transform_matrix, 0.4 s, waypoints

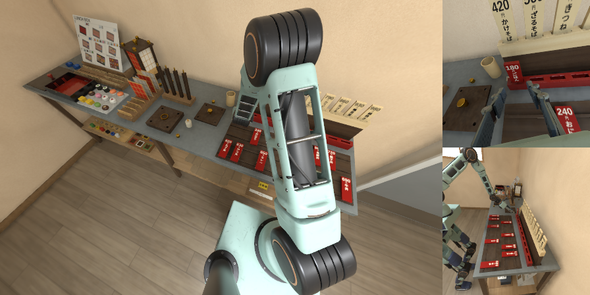R 602 282 109, 76 15 -64, 20 -98 0, 55. Base. Camera -17 161 718, 49 20 -85, 38 -92 0
matrix: 0.625 0.196 0.756 0.602 0.126 -0.981 0.149 0.282 0.770 0.002 -0.638 0.109; gripper: 0.055
base: 0.000 0.000 0.000

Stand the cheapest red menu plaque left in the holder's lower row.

matrix: 0.860 0.333 0.386 0.579 0.307 -0.943 0.129 0.232 0.407 0.008 -0.913 0.112
